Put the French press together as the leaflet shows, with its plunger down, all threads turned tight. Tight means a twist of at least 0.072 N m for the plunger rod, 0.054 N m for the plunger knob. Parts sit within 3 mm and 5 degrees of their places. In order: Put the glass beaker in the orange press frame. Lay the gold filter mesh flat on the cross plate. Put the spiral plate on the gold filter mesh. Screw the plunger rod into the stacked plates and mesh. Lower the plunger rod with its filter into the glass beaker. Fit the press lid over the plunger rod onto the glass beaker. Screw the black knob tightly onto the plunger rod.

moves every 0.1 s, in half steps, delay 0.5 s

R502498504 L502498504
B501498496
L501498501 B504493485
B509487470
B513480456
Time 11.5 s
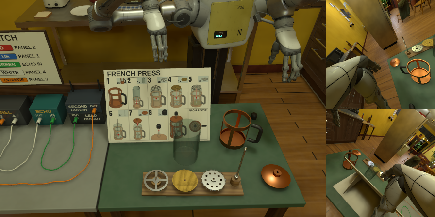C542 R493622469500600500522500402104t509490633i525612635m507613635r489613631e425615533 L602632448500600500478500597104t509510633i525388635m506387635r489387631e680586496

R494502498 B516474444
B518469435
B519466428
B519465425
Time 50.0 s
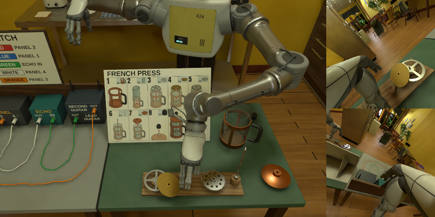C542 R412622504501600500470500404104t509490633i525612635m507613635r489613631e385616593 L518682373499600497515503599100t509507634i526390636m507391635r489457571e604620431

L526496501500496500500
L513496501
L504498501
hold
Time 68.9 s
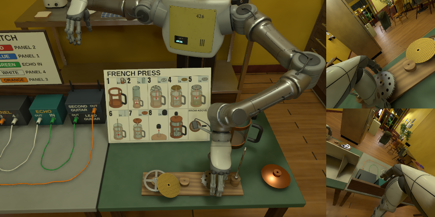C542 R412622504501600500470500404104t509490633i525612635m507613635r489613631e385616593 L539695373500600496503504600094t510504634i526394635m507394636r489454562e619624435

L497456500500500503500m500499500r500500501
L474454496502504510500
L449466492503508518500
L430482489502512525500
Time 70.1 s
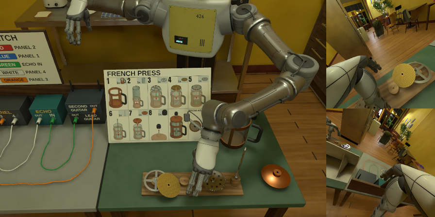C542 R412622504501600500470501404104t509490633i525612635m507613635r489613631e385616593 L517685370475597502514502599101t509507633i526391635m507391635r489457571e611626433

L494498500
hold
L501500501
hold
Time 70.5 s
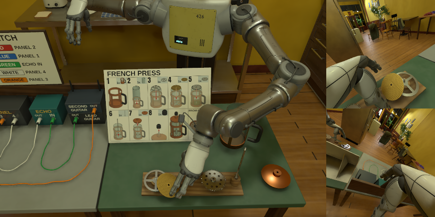C542 R412622504501600500470500404104t509490633i525612635m507613635r489613631e385616593 L506684368464593505519502598101t509507633i526391635m507391635r489457571e607631433

hold
hold
L497514503
L489530504
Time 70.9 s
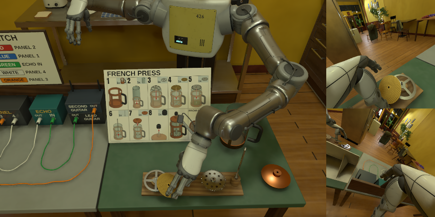C542 R412622504501600500470500404104t509490633i525612635m507613635r489613631e385616593 L505684368463593506520502598101t509507633i526391635m507391635r489457571e606632433

L486538504
L486536504
L489530504
L492522503
L496512504
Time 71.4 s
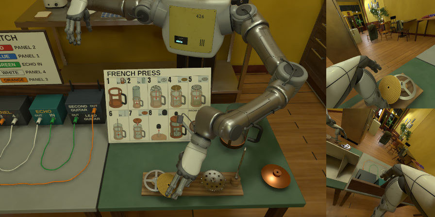C542 R412622504501600500470500404104t509490633i525612635m507613635r489613631e385616593 L504687368463593506520502598101t509507633i526391635m507391635r489457571e604634433

hold
hold
Lt500497500i499503500m500501500
Lt501494500i499506500m500505500
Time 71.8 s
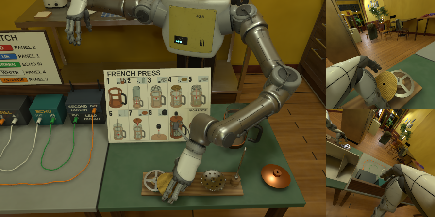C542 R412622504501600500470501404104t509490633i525612635m507613635r489613631e385616593 L502693368463593506520502598101t509507633i526391635m507391635r489457571e602636433

Lt501491500i500509500m500508500
Lt501495500i500506500m500510500
Lt501495500i500505500m500505500
Lt500498500i500501500m500500499
Lt500495501i500502501m500499500r500500499
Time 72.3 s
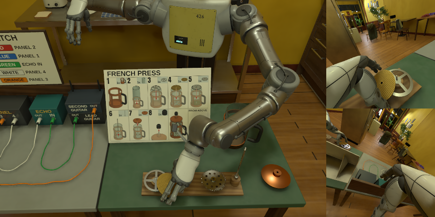C542 R412622504501600500470500404104t509490633i525612635m507613635r489613631e385616593 L501695369462593506520502598095t510504634i525394635m507392635r489457571e601637433

Lr500499498
Li500504500m500502500r500500497
Lt500496500r500499497
hold
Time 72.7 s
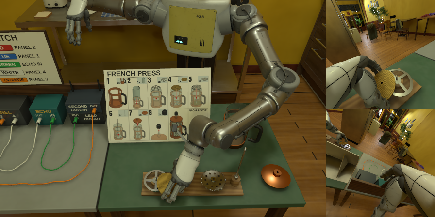C542 R412622504501600500470500404104t509490633i525612635m507613635r489613631e385616593 L501695368462593506520502598083t510499633i526400635m507399635r489457571e601637433

L504496501t500495500
L507482501500500497500t500494500r500500499
L507468501498500493500t500494500
L500460503496500480500t500495500m500502500r500500498
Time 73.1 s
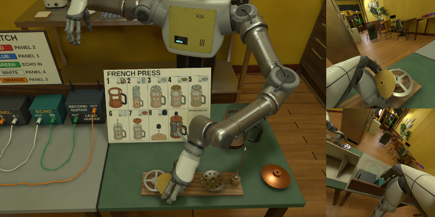C542 R412622504501600500470500404104t509490633i525612635m507613635r489613631e385616593 L501695369462593506520502598083t511498634i526400635m507399635r489456568e601637433

L492462503492500469500t500495501i499504501
L481464507491500465500
L476472509491500465500
L468480515493500472500
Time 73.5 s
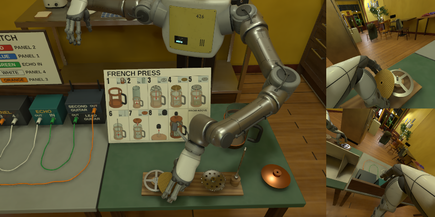C542 R412622504501600500470501404104t509490633i525612635m507613635r489613631e385615593 L502692368465593505520502598082t511497634i526400635m507399635r489456567e601635433

L461490519496500480500
L460502521496500486500
L463512521496500489500
L477518514
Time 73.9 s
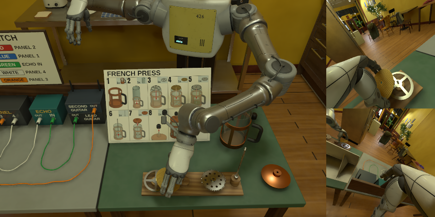C542 R412622504501600500470501404104t509490633i525612635m507613635r489613631e385616593 L499686369487599500520503598082t511498634i526400636m507399635r489456566e591625430

L491516508t500495500i500503500
L500512503t500495500
Lt500495500
Lt499495500
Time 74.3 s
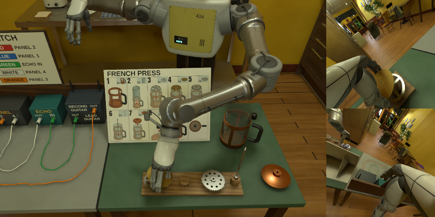C542 R412622504501600500470501404104t509490633i525612635m507613635r489613631e385615593 L492686372498600497521503598082t511498634i525400636m507399635r489456565e582622430

Lt499495500
Lt499495500
Lt499495500
Lt499495500
